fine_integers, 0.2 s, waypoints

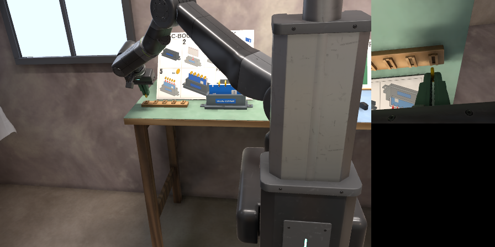R 605 558 63, 50 0 -87, 1 100 1, 4. Base. Camera -708 87 551, 88 21 -42, 20 -98 -7
60467,55802,6313,117,26188,41,378,0,0,0

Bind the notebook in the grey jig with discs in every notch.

60390,47604,10208,99,26272,-61,0,-25,-16,4
